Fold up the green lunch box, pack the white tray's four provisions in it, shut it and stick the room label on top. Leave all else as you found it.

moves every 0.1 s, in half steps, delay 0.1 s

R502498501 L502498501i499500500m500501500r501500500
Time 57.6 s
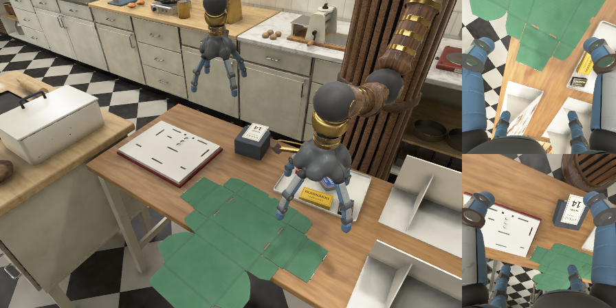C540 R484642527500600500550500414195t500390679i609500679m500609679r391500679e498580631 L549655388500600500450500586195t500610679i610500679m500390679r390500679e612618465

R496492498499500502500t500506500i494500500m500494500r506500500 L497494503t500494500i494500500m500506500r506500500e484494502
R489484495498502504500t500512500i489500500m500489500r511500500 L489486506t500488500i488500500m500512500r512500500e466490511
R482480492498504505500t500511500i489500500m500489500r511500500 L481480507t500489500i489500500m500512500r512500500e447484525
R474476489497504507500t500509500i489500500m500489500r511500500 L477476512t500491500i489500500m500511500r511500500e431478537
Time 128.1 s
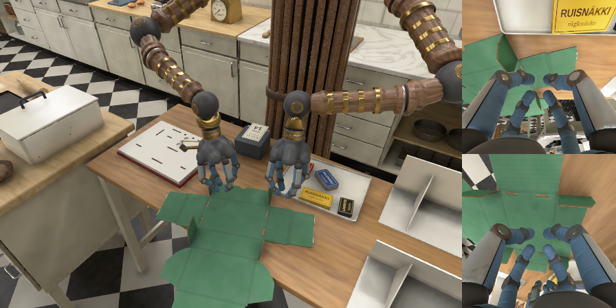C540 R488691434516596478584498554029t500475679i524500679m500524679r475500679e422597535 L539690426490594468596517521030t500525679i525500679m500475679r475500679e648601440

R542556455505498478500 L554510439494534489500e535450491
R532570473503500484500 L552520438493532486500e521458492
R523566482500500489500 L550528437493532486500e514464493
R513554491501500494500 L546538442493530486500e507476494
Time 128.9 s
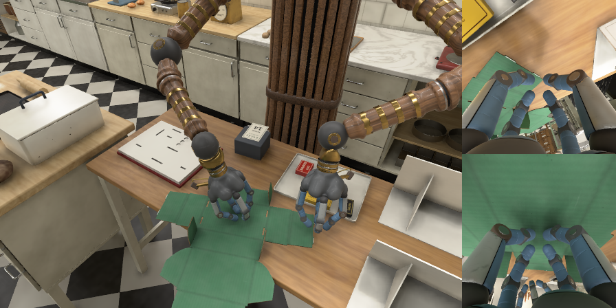C540 R500710421535592485581478555027t500478677i522501677m500524679r475500679e438611524 L561702401491593464596499474030t500525679i525500679m500475679r475500679e658586438

Ri504498502 Le493512501
Rt500496502i505498503
R501512507t500495503i505497503
Ri506497503
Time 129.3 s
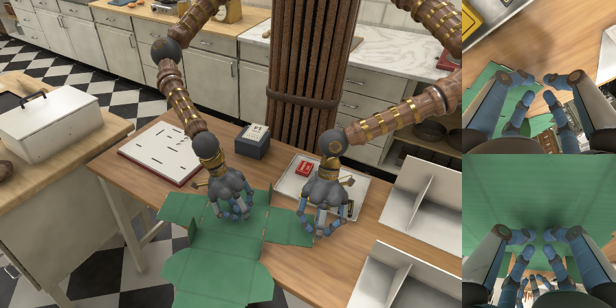C540 R500710421535593484581479555027t500478677i522502677m500524679r475500679e438611524 L561706400491593464596499473030t500525679i525500679m500475679r475500679e657589439

Rt500494503
Ri507496504
Rt500493503i508496504 L497498503
hold
Rt500492504i509496504
hold
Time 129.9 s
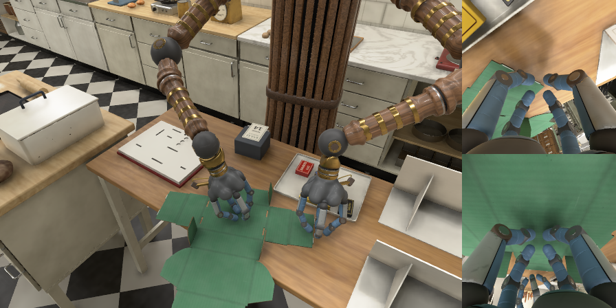C540 R501710421535593484581479555028t500477678i522501678m500524679r475500679e438611524 L561706400491593464596499473030t500525679i525500679m500475679r475500679e657589439

Rt500492504i510496505
Rt500491504i511496505 L499500502
Ri511495505 L500508500
Rt500491504i512495505 L502516501
L502518501
Rt500490504i513495505 L500516500497502501500
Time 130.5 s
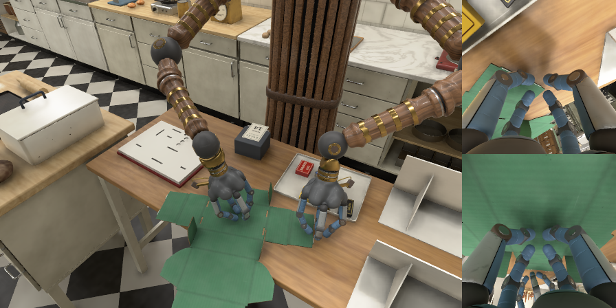C540 R501710421535593484581479555028t500477678i522500678m500524679r475500679e438611524 L561708400491593464596499473030t500525679i525500679m500475679r475500679e656590439

Ri514495505 L492508503
L484502506500500500500
Rt500490504i515496505 L484500506502500501500
Ri515496506 L489502504501500503500i502499501
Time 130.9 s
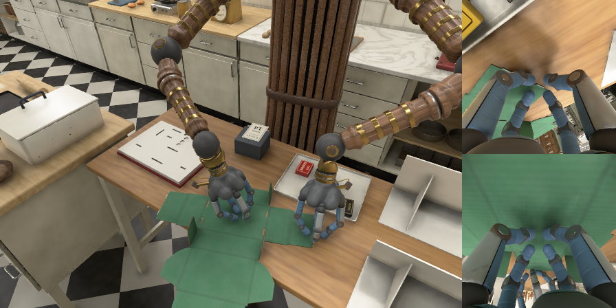C540 R501710421535593484581479555029t500476678i522500678m500524679r475500679e438611524 L559711401491593464596499472030t500525679i523501678m500475679r475500679e655592439

Rt500490505 L495502502500500504500
Rt500489505i516496506 L495502502499500506500i503496502
L495504502501502507500i503495502
Ri516497506 L496502500503502508500i504494502
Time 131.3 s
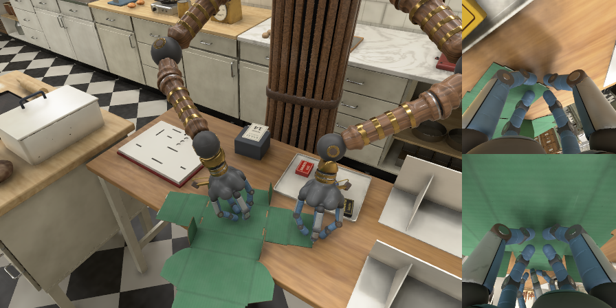C540 R501710421535593484581479555029t500476679i523499678m500524679r475500679e438611523 L559711401488593464596501472030t500525679i523504678m500475679r475500679e656593440

R498516504i517497506 L496502500502500510500i505493503
Ri517498506 L496502500502502514500i506492503
L497504501503502517500i506491503
Ri518498507 L497504501505502518500i507490503
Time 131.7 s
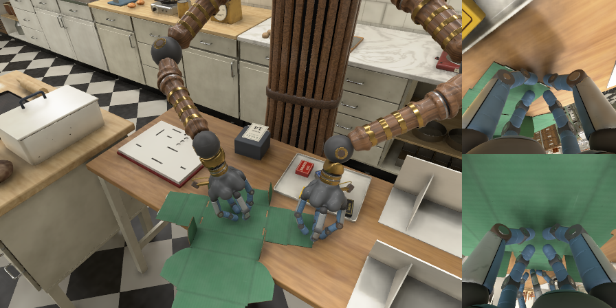C540 R501710421535593485581479555029t500476679i523499678m500524679r475500679e438611523 L559711401480592467595510471030t500525679i522505677m500475679r475500679e660594442

L497504501504502520500i508489504e527506514
Rt500489504 L497502501504502520500
Ri518499507 L497502501506500520500i509488505
Ri519499507 L496502500506500520500i510487505
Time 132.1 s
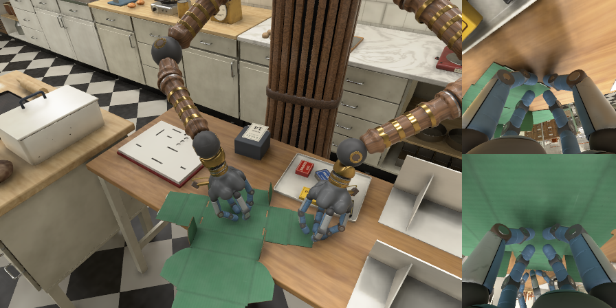C540 R501710421535593485581479555029t500475679i523499678m500524679r475500679e438611523 L560711401469590471593523470030t500524679i522505677m500475679r475500679e667594445

L495500502505500518500i510486504
L492498503506502516500i510485504
L491498505506500516500t500502501i510484504
Rt500491504i519500507 L491494505506500516500
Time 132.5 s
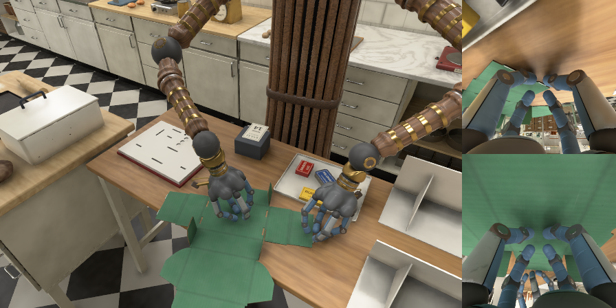C540 R501710421534593485581479555031t500474679i524499678m500524679r475500679e438610523 L560710400459587475590534471029t500524679i524504678m500475679r475500679e672593447

L490492507504500515500i510483504
Rt500492503 L489490506505500513500t500501500i509483502
Rt500493503 L488486508504500511500t500499500i507482502
L486484507503500508500
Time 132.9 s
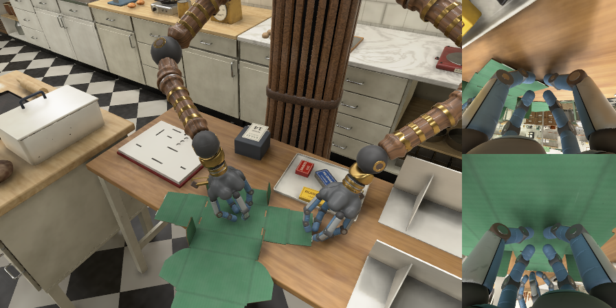C540 R500710421534593485581479555032t500473679i525499679m500524679r475500679e438610523 L560708400452585477587542473031t500526679i526503680m500475679r475500679e675592448

Rt500494503i518501507 L483486508i507481502
Rt500495503 L481486509
L479484508
Rt500495502 L477482507i508481502
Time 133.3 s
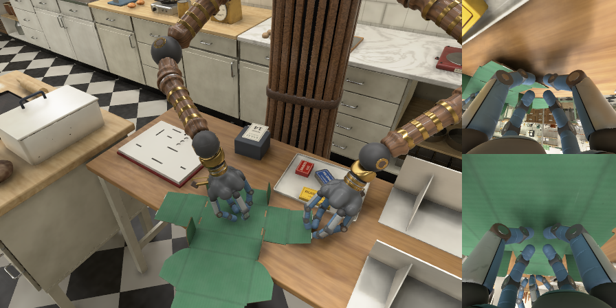C540 R500710421534593485581479555031t500474680i525499679m500524679r475500679e438610523 L560706400451584478586543473030t500525679i525502679m500475679r475500679e676589448

Rt500496502i517501507 L472474509
L465468510i509482502
L458470512i510484503
Rt500497501 L453476512i511487504
